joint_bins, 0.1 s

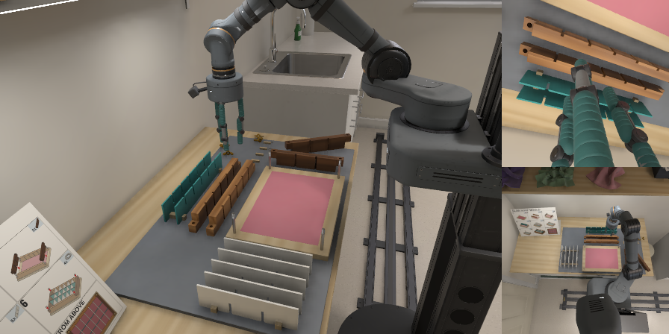R joints 36 -49 43 86 -17 61 114, 598 2 176, -1 -1 -100, -89 45 1, 48. Torso joints 874. Base. Camera 206 933 671, 29 -82 -50, -95 -31 -3

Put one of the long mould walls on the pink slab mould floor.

121 132 137 121 128 126 158 97 128 128 128 128
